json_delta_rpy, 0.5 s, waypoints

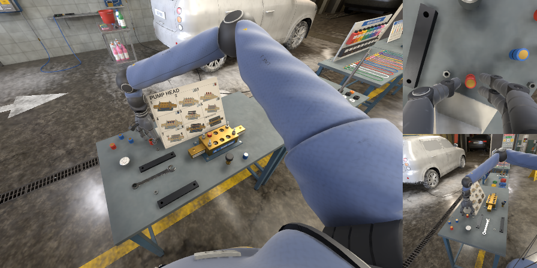R 773 103 42, 0 0 -100, 81 59 0, 38, tips 0 -31 177, 15 29 178, -15 29 178. Base. Head -15 46. Camera 136 -23 696, 67 -18 -73, -26 -97 0

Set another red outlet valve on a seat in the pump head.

{"arm": {"position": {"x": -0.2, "y": -0.5, "z": -6.4}, "rotation": {"roll": 0.0, "pitch": -0.1, "yaw": 0.0}, "grip": 0.20, "thumb": {"thumb_x": 0.0, "thumb_y": 5.5, "thumb_z": 0.0}, "index": {"index_x": 0.0, "index_y": -4.0, "index_z": 0.0}, "middle": {"middle_x": 0.0, "middle_y": -4.5, "middle_z": 0.0}}}
